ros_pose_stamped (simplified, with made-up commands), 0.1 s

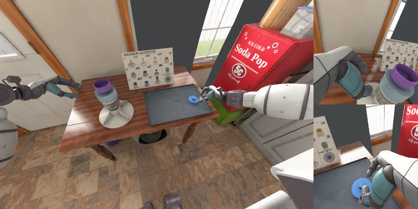R 622 -496 822, 39 50 -77, 78 -63 -1, 16, tips 24 33 133, 26 83 135, 9 54 93. L 724 269 1002, 1 -70 -71, -100 -1 0, 40, tips 21 -28 153, 30 -88 154, 6 -88 154. Base. Head -17 51. Camera 202 -23 1402, 60 -19 -78, -30 -95 0
right_pose: {position: {x: 0.6221, y: -0.4956, z: 0.8224}, orientation: {x: -0.851, y: -0.403, z: -0.301, w: 0.151}}
right_gripper: {position: 0.0159}
right_thumb: {thumb_x: 0.0243, thumb_y: 0.0325, thumb_z: 0.1333}
right_index: {index_x: 0.0257, index_y: 0.0835, index_z: 0.1349}
right_middle: {middle_x: 0.0088, middle_y: 0.0542, middle_z: 0.0927}
left_pose: {position: {x: 0.7241, y: 0.2688, z: 1.0018}, orientation: {x: 0.657, y: -0.650, z: 0.270, w: 0.268}}
left_gripper: {position: 0.0402}
left_thumb: {thumb_x: 0.0212, thumb_y: -0.0276, thumb_z: 0.1528}
left_index: {index_x: 0.0296, index_y: -0.0882, index_z: 0.1543}
left_middle: {middle_x: 0.0057, middle_y: -0.0882, middle_z: 0.1543}
base: {forward: 0.0000, left: 0.0000, turn_left: 0.000}
head: {pan: -0.303, tilt: 0.895}

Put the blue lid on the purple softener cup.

right_pose: {position: {x: 0.6238, y: -0.5139, z: 0.8024}, orientation: {x: -0.850, y: -0.404, z: -0.304, w: 0.149}}
right_thumb: {thumb_x: 0.0244, thumb_y: 0.0327, thumb_z: 0.1333}
right_index: {index_x: 0.0254, index_y: 0.0830, index_z: 0.1353}
right_middle: {middle_x: 0.0088, middle_y: 0.0542, middle_z: 0.0935}
left_pose: {position: {x: 0.7245, y: 0.2689, z: 1.0014}, orientation: {x: 0.657, y: -0.651, z: 0.270, w: 0.268}}
left_gripper: {position: 0.0403}
left_thumb: {thumb_x: 0.0211, thumb_y: -0.0277, thumb_z: 0.1528}
left_index: {index_x: 0.0296, index_y: -0.0879, index_z: 0.1541}
left_middle: {middle_x: 0.0057, middle_y: -0.0882, middle_z: 0.1541}
